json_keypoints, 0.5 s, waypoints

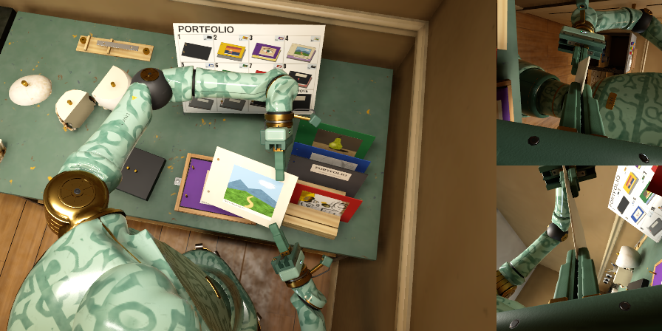R 352 33 980, 14 93 35, 48 25 -84, 1. L 429 122 1049, -47 -73 -49, -48 -25 84, 1. Base. Camera 212 -58 2019, 17 24 -96, 82 -58 0
{"right": {"points": [335.3, -77.7, 937.9, 346.8, 30.7, 989.2, 357.1, 36.0, 971.3]}, "left": {"points": [485.9, 209.5, 1107.6, 423.9, 119.0, 1057.9, 434.0, 124.2, 1040.3]}, "base": [0.0, 0.0, 0.000]}

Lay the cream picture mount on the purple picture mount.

{"right": {"points": [335.0, -77.4, 938.7, 346.8, 31.1, 989.6, 356.4, 36.0, 972.8]}, "left": {"points": [486.3, 209.8, 1107.1, 418.8, 116.5, 1066.9, 440.1, 127.4, 1030.0]}, "base": [0.0, 0.1, 0.000]}
